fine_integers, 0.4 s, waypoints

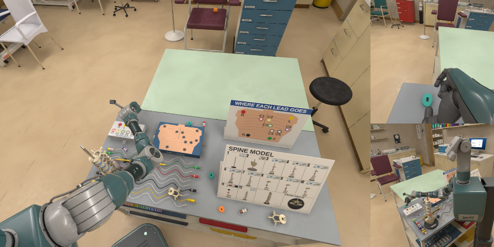R 682 -421 41, 43 27 -86, 52 -86 -1, 30, tips 16 16 107, 16 78 107, 6 44 74, -10 40 66, -22 39 60. Base. Camera -174 -336 969, 50 -29 -82, -55 -83 -5
68179,-42128,4054,-27884,-7695,-7607,2987,1615,1614,10683,1624,7824,10742,629,4377,7407,-990,4032,6604,-2172,3937,5969,0,0,0

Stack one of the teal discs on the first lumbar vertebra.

69682,-41878,-736,-26607,-10448,-7158,2967,1600,1597,10649,1626,7828,10739,631,4377,7416,-992,4039,6604,-2154,3936,5978,8,10,1
